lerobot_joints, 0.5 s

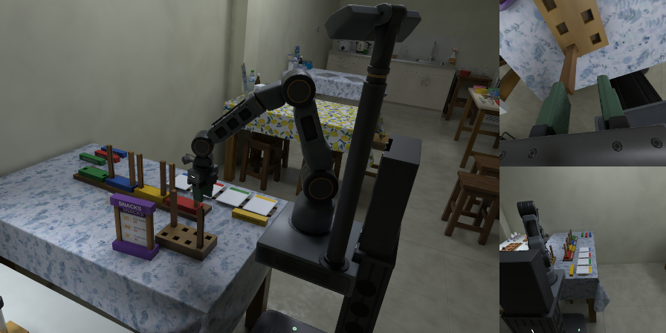R joints -23 14 119 0 48 33, 411 145 232, -1 -1 -100, -19 -98 1, 34. Torso joints 553. Base. Camera -141 1045 839, 36 -83 -42, -90 -43 8
{"j1.pos": -22.5, "j2.pos": 13.9, "j3.pos": 119.0, "j4.pos": -0.2, "j5.pos": 47.7, "j6.pos": 33.5, "grip.pos": 37, "t1.pos": 553.0, "forward.pos": 0.0, "left.pos": 0.0, "turn_left.pos": 0.0}

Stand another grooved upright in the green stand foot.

{"j1.pos": -28.1, "j2.pos": 13.5, "j3.pos": 121.2, "j4.pos": 0.0, "j5.pos": 45.8, "j6.pos": 26.0, "grip.pos": 37, "t1.pos": 553.0, "forward.pos": 0.0, "left.pos": 0.0, "turn_left.pos": 0.0}
